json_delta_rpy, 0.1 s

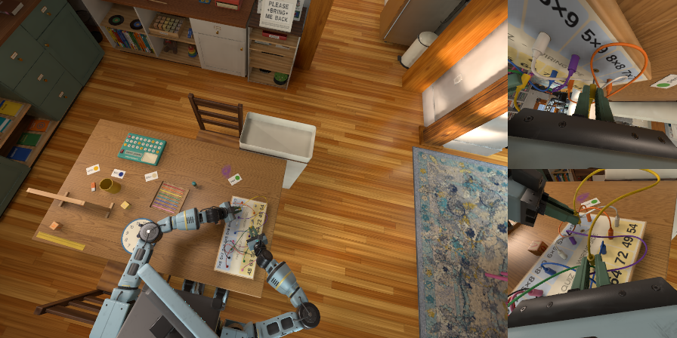R 551 -229 97, 69 46 -56, 56 -83 0, 11. L 648 -125 97, 41 -58 -71, 82 57 0, 12. Base. Camera 446 -217 1417, 34 4 -94, 21 -98 4

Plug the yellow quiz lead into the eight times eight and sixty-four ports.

{"right": {"position": {"x": -0.3, "y": -0.3, "z": -4.3}, "grip": 0.00}, "left": {"position": {"x": 0.5, "y": -0.9, "z": -4.2}, "rotation": {"roll": -0.3, "pitch": -0.4, "yaw": -0.1}, "grip": 0.00}}
